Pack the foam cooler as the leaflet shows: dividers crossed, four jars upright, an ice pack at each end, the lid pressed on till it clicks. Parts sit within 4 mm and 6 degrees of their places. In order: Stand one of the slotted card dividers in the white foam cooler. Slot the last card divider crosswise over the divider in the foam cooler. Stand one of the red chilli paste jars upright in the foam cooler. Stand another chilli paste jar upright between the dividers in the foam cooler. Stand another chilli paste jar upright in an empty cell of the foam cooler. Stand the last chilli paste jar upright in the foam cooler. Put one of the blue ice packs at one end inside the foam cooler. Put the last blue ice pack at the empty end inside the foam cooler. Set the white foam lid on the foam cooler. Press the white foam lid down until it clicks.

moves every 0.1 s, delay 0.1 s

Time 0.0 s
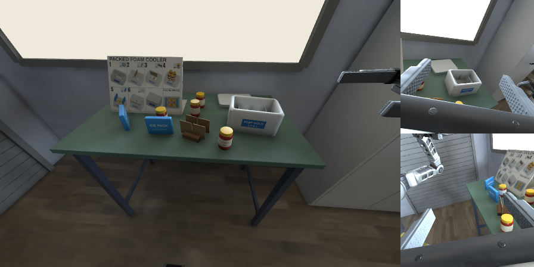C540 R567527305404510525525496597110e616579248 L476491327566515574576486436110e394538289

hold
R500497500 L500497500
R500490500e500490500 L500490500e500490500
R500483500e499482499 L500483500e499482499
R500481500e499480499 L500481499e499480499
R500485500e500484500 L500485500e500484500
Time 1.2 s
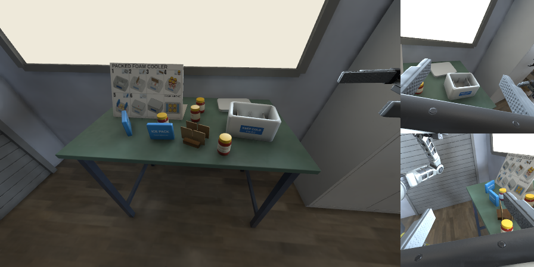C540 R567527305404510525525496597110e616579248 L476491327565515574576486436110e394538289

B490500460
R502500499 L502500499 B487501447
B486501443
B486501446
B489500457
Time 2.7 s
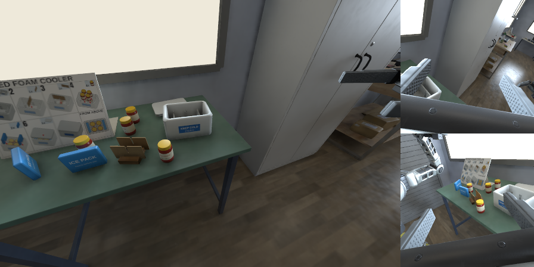C540 R567527305404510525525496597110e616579248 L476491326566515574576486436110e394538289

B539498434
B535498441
B529498451
B522499464
L499499498 B513500478
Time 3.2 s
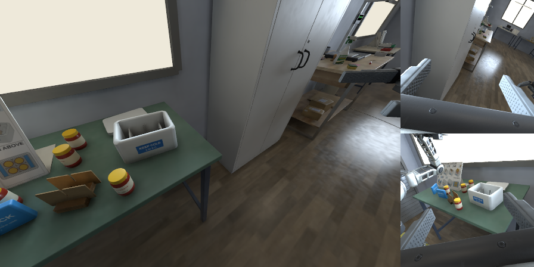C540 R567527305404510525525496597110e616579248 L476491327566515574576486436110e394538289

hold
R498499499 L498499498 B502500506
B506500519
B511500531
R499501503 L499501502 B516501541
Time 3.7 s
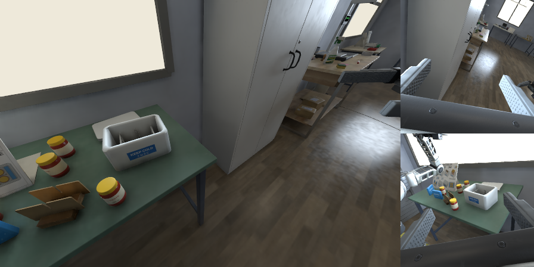C540 R567526305404510525525496597110e616579249 L476490327565515574576486436110e393538289

B519501550
L499501500 B522501559
L499501500 B524501566
L499500500 B526502571
B527502574
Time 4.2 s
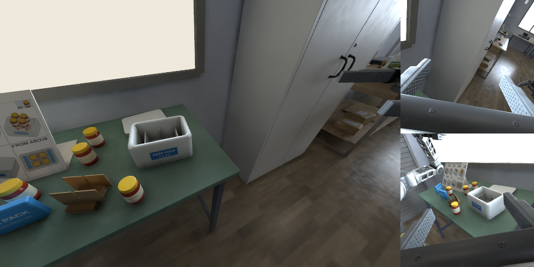C540 R567527306404510525525496597110e615579248 L475491326565515574576486436110e393538289

B528502575
B528502575
B526502572
B524501568
B522501561
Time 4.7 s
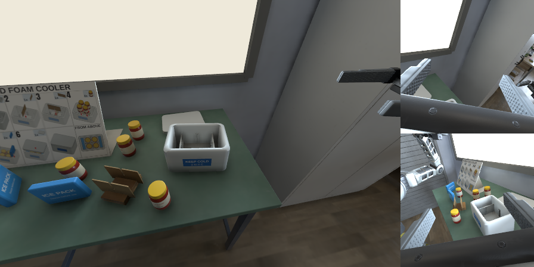C540 R567527305404510525525496597110e616578248 L475491326565515574576486436110e393538288

B520501553
B516501544
B512501534
L501499499 B508500523
R501500499 B504500511
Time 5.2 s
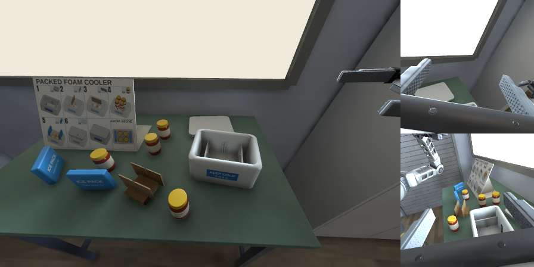C540 R567527305404510525525496597110e616579248 L475491326566515574576486436110e393538288

R502500499 L502500500
hold
hold
hold
R487507500499501497460
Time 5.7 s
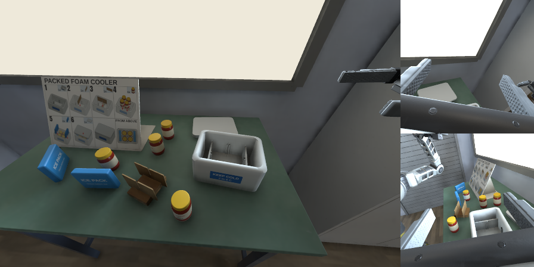C540 R567526305404510525525496597110e616579248 L476491327566515574576486436110e394538289

R472514500497501493460
R460518500496501490460
R455521500496502489460
R453524500495502488500
R452524500495502488500
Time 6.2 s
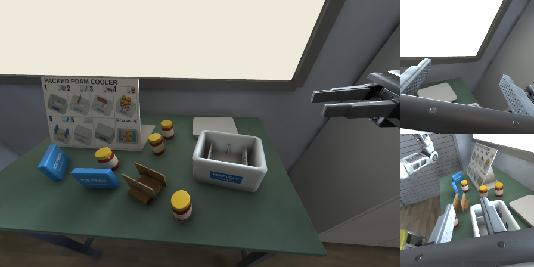C540 R551534305407524526526497596030e617577248 L476491327565515574576486436110e394538289

R452524500495503488500e498488522
R452524500495503488500e492490531
R452523500496502488500e485491538
R452523500496502488500e478492543
R453524499495502487500e470493546
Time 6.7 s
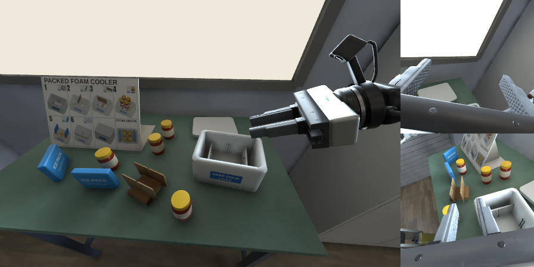C540 R524548305416548526530500595030e614571262 L476491327565515574576486436110e394538289

R453524499495503487500
R453524500495503488500
R453524500495502488500
R453524500495502487500
R453525500495503487500
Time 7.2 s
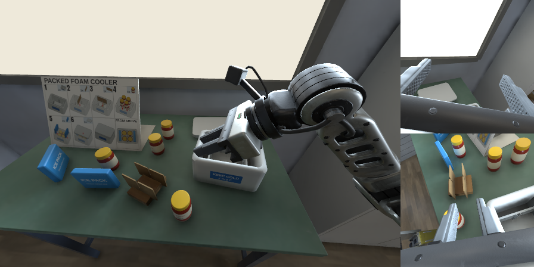C540 R498561305431568524534501594030e593567286 L476490327565515574576486436110e394538289

R454525500495503488500
R455525499496502488500
R455526499496502487500
R455527499495502487500
R457529499495503488500
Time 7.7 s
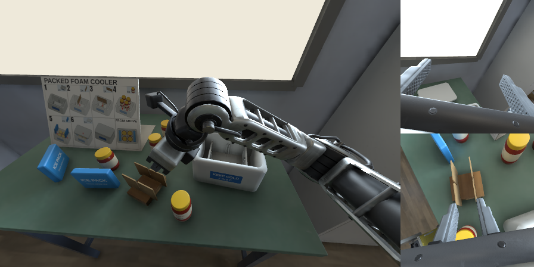C540 R473575304450585520538501593030e564562298 L476491327565515574576486436110e394538289

R461530500496503489500e450497497
R471527500497502491500e462501494
R483522499497501493500
R492512500
hold
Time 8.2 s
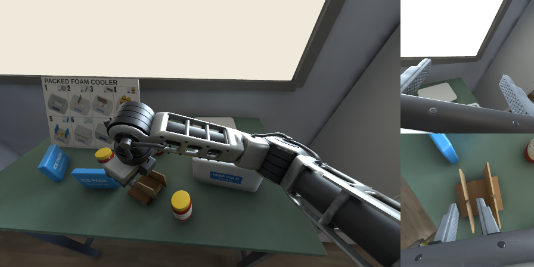C540 R455590304468594515541500591030e541561297 L476491327565515574576486436110e394538289

R500500500
hold
R500502500
R500510500
R499518500
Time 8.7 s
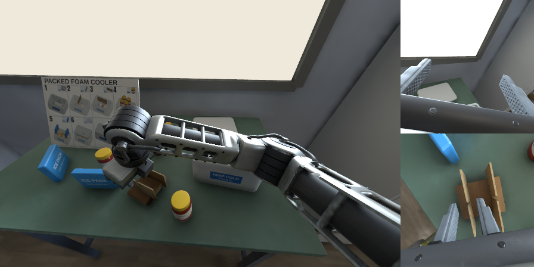C540 R454592304469594514541500591030e540561296 L476491327566515574576486436110e393538289

R499520500
R500517500
R500510500
hold
R500500500
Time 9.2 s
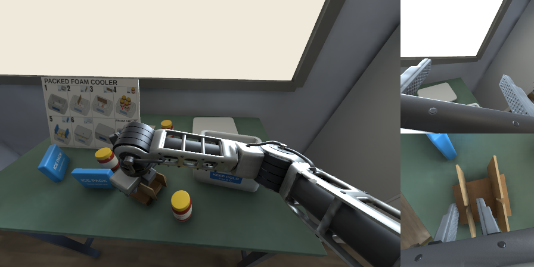C540 R454600304469594514541500591030e541565295 L476491327565515574576486436110e393538289

hold
R500500500500500500470
hold
hold
hold
R500498500
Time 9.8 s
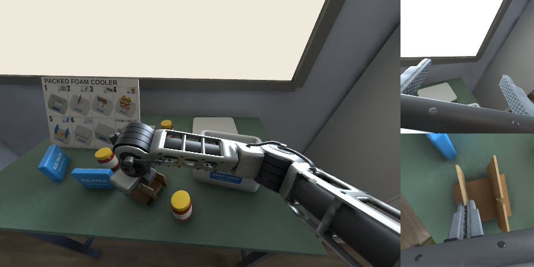C540 R454600304469594514541500591002e541565295 L476491327566515574576486436110e393538289

R500488500
R501476500500502500500
R507469500500508500500
R513465500500514500500
R520464501500517500500e508476509
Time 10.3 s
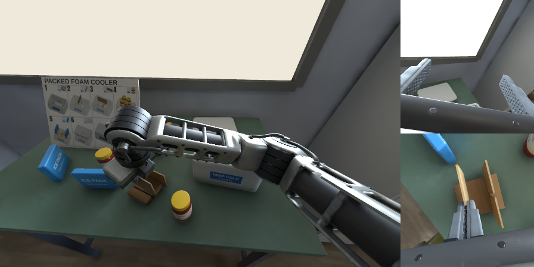C540 R456589304470594517549500587002e541561297 L476491327566515574576486436110e394538289

R526466501500518500500e517465512
R531468502499519500500e522461511
R534470504499519499500e525463508
R536473506500518499500e528465505
R537477507500518500500e531467502
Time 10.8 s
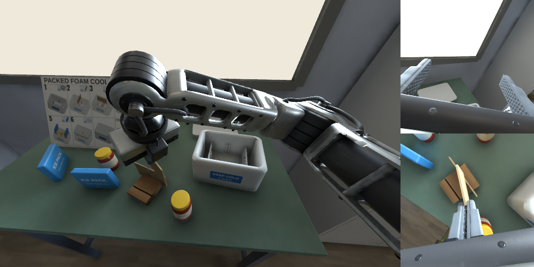C540 R472570305478594526576500565002e551543302 L476490327566515574576486436110e394538289

R539480508499519500500e533470499
R540483510499519499500e533470496
R541487513500519499500e532479494
R541490516500518500500e533480491
R541495517500518500500e534482489
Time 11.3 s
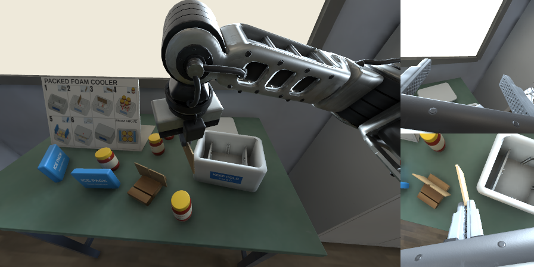C540 R494561311488594532594500533002e569528301 L476491327566515574576486436110e393538289

R541499519500519500500
R540504521500519499500
R538508523500518499500
R535513524500518500500
R531517522500518500500
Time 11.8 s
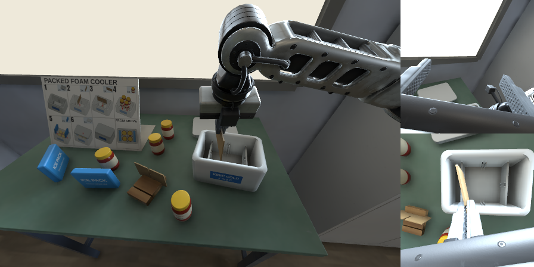C540 R516562323500594534600500498002e585524295 L476490327566515574576486436110e394538289

R523517517500514500500
R514514512500510499500
R507508506
hold
hold
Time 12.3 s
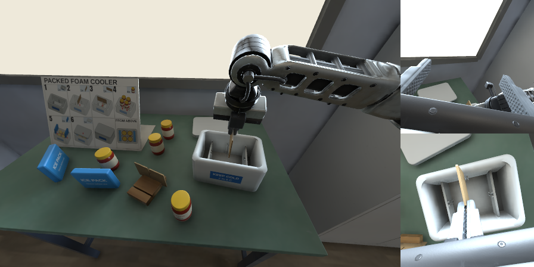C540 R526569330508594533598499479002e590529294 L476491327566515574576486436110e394538289

hold
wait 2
R499506500
R499513500
R500519500
R500523500
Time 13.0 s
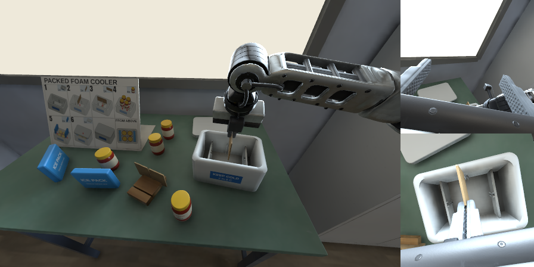C540 R525573330508594533598499479002e590530294 L476491327565515574576486436110e394538289

R500525500
R500525500
R500525500
R500524500
R500525500
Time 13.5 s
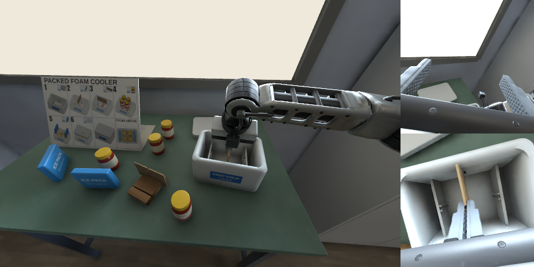C540 R525587330507594533598499479002e591537294 L476490327565515574576486436110e394538289

R500524500
R500519500
R500513500
R500507500
R500502500
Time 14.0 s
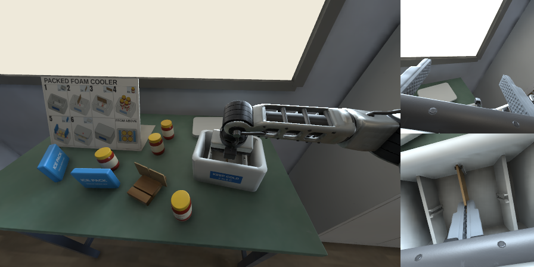C540 R525597330507594533598500479002e591543294 L476490327565515574576486436110e394538289

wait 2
R500501500500500500540 L500500500500500500460
R500501500500500500540 L500500500500500500460
R500501500500500500540 L500500500500500500460
R500500500500500500526 L500500500500500500460
L500500500500500500465
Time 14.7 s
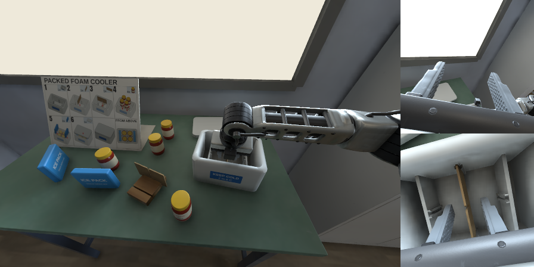C540 R525598330507594533598500479053e591543294 L476491326566515574576486436065e394538289

hold
R500493500 L499495500498498500500
R500481500 L498485500495494500500
R500468500 L495476499493491499500
R500458500 L491470497491488499500
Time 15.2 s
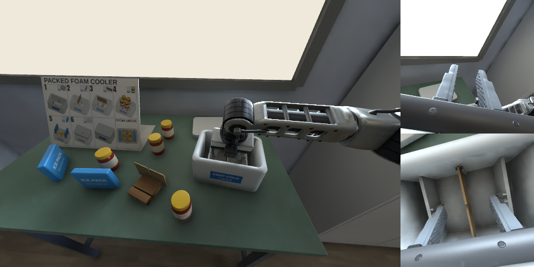C540 R525594330508594533598499479068e591542294 L475487327562518576578484440030e396533291

R500453500e499472500 L488484495489486499500
R500452500 L488512494488485499500
R500468500 L489533496488485499500
R500495500 L491540498489486498500
R500514501 L493542498489486499500e489501491
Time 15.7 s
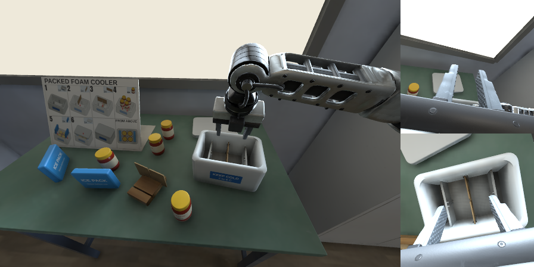C540 R525571330507594533598500479068e591530294 L470487324542533585590472466030e399521292

R500521501 L494542498489486499500e489494487
R500517499 L493541497488485499500e491492489
R500508500 L494541497488486499500e493491490
L495541497488486499500e494490491
R500500500 L495541497488486499500e498490494
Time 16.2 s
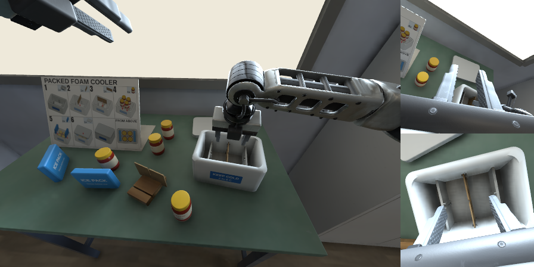C540 R525579330507594533598500479068e591533294 L466510323519551584594466499030e394519286

L495541497488486499500e500492497
L495541497489486499500e502492498
L496541497489486499500e504491500
L496541496488486498500e506496504
L496541496488486498500e506497505
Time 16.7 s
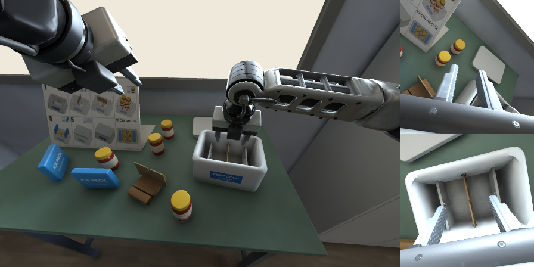C540 R525578330508594533598499479068e591533294 L463533321498568574589468532030e394514284

L496541496488486499500e508498507
L497540496489486499500e510498508
L497541496489485499500e509502510
L497540496488486499500e508507511
L497540496488486498500
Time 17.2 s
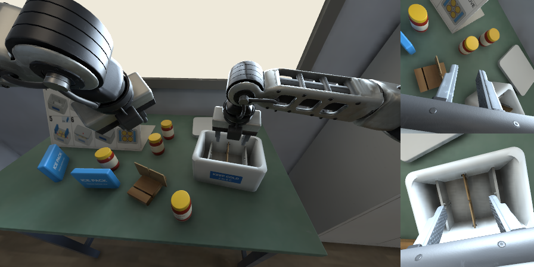C540 R525579330508594533598500479068e591533294 L461557319482582554575476561030e398514288

L497540495489486498500
L498540495489486499500
L498539496488486499500
L498539496489486499500
L499534496491488499500
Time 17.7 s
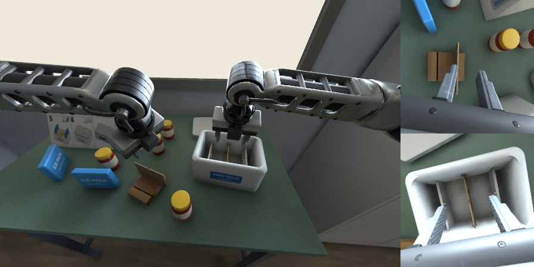C540 R525579330508594533598500479068e591533294 L459579317473592528555491583030e402523295

L500525497493491499500
L500515498495495499500
L500506499
hold
hold
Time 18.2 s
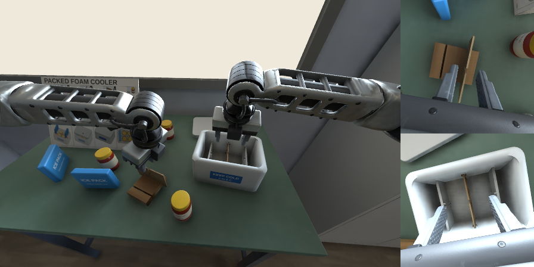C540 R525579330508594533598500479068e591533294 L459591315471595513542500591030e404530297

L499509501e500501500
L499518501
L500520501500499500500
L500517500
L500510500
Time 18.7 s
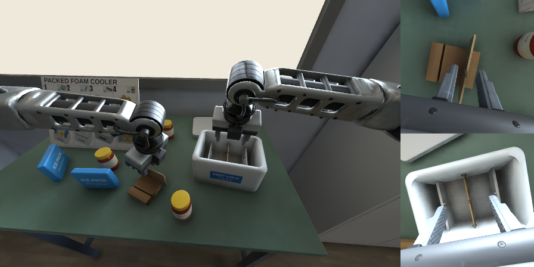C540 R525578330508594533598500479068e591533294 L459597316471595513541500591030e405532298

hold
hold
hold
R500500500500500500462 L500500500500500500470
hold
hold
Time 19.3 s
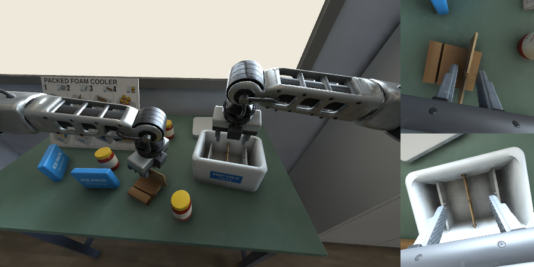C540 R525578330508594533598500479056e591533294 L459599316471595513541500591030e405533298

hold
R500499500501499501500 L501494500
R501497501504495503500 L501484500
R502496502507492505500 L502479499499500496500
R502494502509489507500 L504480500498499490500
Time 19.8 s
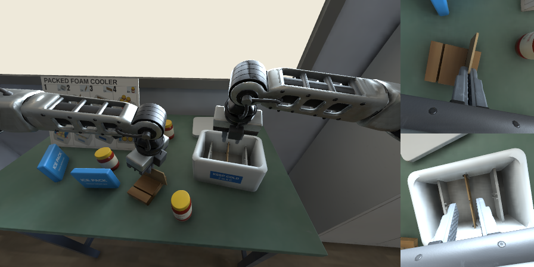C540 R525578330504593536598502483030e593533293 L459596316471595513541500591002e405532298

R501492502510488508500 L506482501496498485500
R501492502511487508500 L508483501495498483500
R501493502511487508500 L511483501495497483500
R501492502510487508500 L513483502496497483500
R501492501510488508500 L514483503496498483500
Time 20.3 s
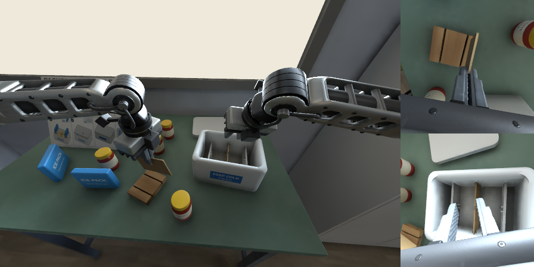C540 R526574331481584552598517507030e606537284 L463586316497600505537496593002e396530291

R501492501510488508500 L514484504495498483500e491499491
R501492501510487507500 L516485504495498483500
R501491501510487507500 L516484504496497483500
R501491500511487508500 L516484504496497483500
R501491500511488508500 L517485504495498482500
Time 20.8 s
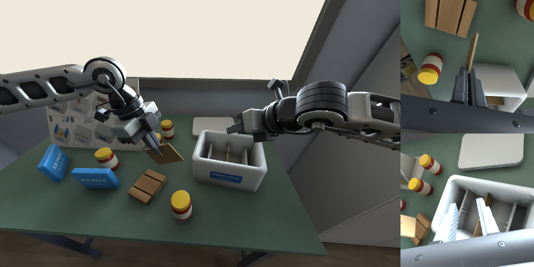C540 R527569332456568559590527535030e617541272 L471577318530595498531492595002e391531286

R501491500510488508500 L518485505495498482500
R500491499510487508500 L517485506496497483500
R501491499510487508500e511499480 L517485506496497483500
R501491499510487508500 L518485505495498483500
R500490499510487508500 L517484505495498483500
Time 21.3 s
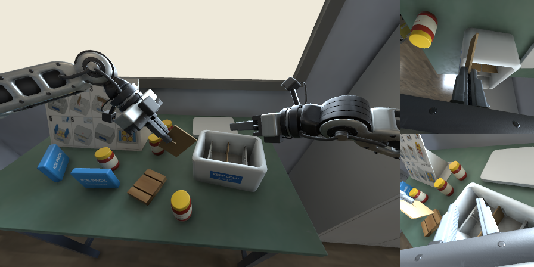C540 R527564331433548557573530561030e624543260 L481568321560580492524491597002e389535284

R500491498510487508500 L517484505496498483500
R501490499511487507500 L517485506496497482500
R501490499511487507500 L518485506496497482500
R500490498511487508500 L517485506496498483500
R500489497511487508500 L517484506495498483500
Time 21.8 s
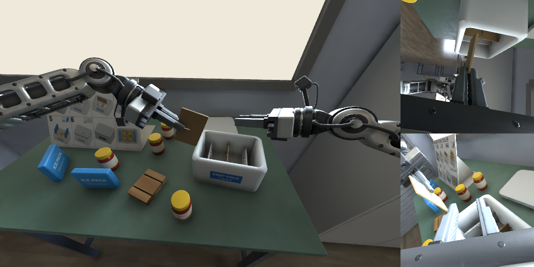C540 R528559331415527545552525582030e626548255 L491559324583555490516493598002e390541285

R499489497511487508500 L517484507495497483500
R498489497511487508500 L516485506496497483500
R497490497511487508500 L516485506496498483500
R495491497511487508500 L515485507495498483500
R494493497511487508500 L513487506496498485500
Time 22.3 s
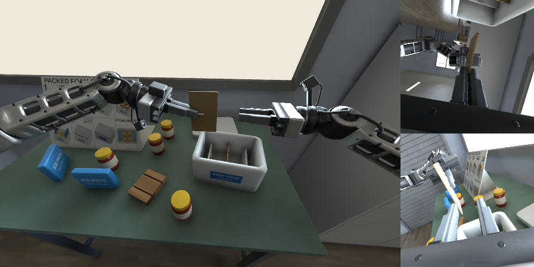C540 R527553329404505526527513595030e621561257 L500551327597524490511497599002e393549287

R493495497510488508500 L510490504497498489500
R489496498507491506500 L506494502498499493500
R482497500504496502500
R477497501 L500500500
R477498502500500500500 L500500500
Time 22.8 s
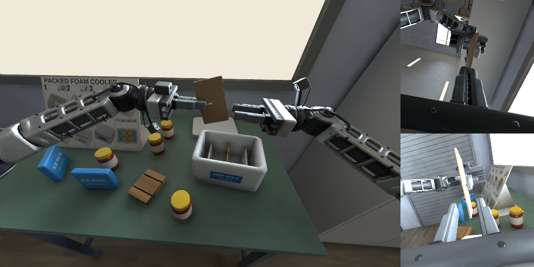C540 R521550328401491508508500600030e613570264 L505546329600506492508501600002e395555288

R484499502
R493500501
hold
hold
hold
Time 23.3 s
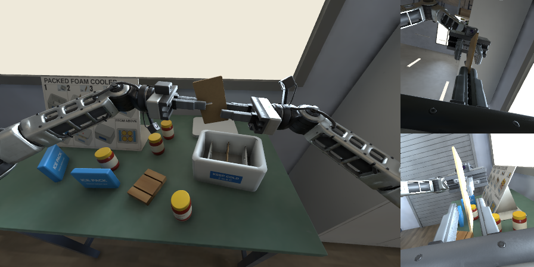C540 R514549329401491508508500600030e610571268 L505546329599506492508501600002e396555288

R500500500500500500470
hold
hold
hold
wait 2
L500500500500500500540
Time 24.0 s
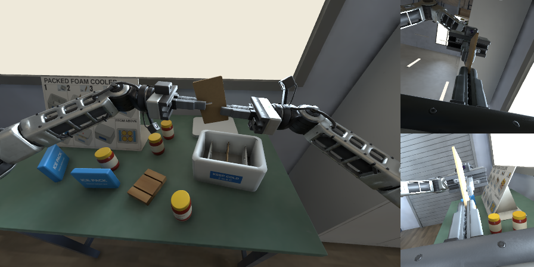C540 R514549329401491508508500600002e610571268 L505546330600506492508500600002e396555288

L500500500500500500540
L500500500500500500540
L500500500500500500526
hold
hold
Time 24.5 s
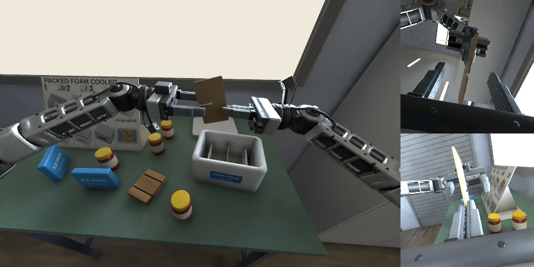C540 R514549329401491508508500600002e610571268 L505546330600506492508500600068e396555288

R504500499500500499500 L493500501
R511500499499500496500 L479499502
R513498499499500492500 L472500501503502503500
R509494499498501487500 L472504500508506507500
R507492500498502483500 L475507499511508510500
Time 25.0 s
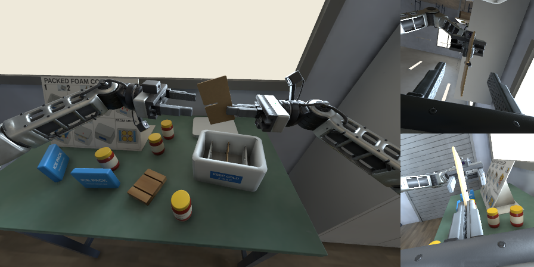C540 R519549328400500508508501600002e613567267 L496546330599510490510497599068e392554285

R507492501498502482500 L475509498512508512500
R507493500497501483500 L475510498512508512500
R509495500497501483500 L476511499511508512500
R510501501498502483500 L475512499511508512500
R509510500498502483500 L475511499512508511500
